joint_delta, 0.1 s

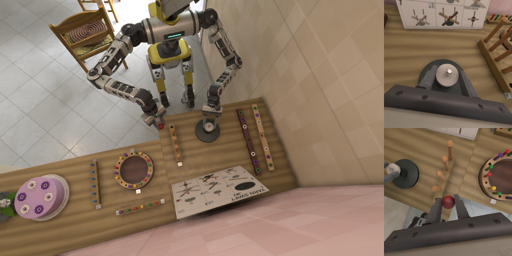R joints 88 48 -73 93 -98 84 17, 548 -212 184, 35 17 -92, 45 -89 0, 30. L joints 52 26 -54 95 -148 62 30, 597 56 81, 69 -33 -64, -44 -90 0, 51. Torso joints 420. Base. Camera 895 -214 1094, -29 16 -94, 32 94 6

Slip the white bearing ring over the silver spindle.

R500500500500500500500490 L494500498496495492500490 B500500500
